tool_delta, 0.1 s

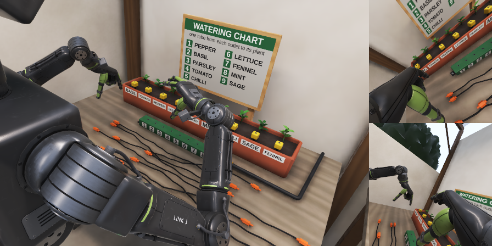R -17 406 743, -54 63 55, -24 -75 62, 96, tips 15 -12 123, 21 106 124, 4 104 125, -13 106 122, -28 104 102. L -273 493 939, -1 100 -1, -58 -1 -81, 72, tips 15 12 123, 15 -105 124, 6 -44 74, -10 -40 66, -21 -39 60. Base. Camera 664, 4 56 83, 100 -8 0

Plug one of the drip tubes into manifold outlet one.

R500500500500500500481t500500500i495500500m501443468r501440477l505454502 L500500500t500500500i500500501m500500500l500500500 B500500500
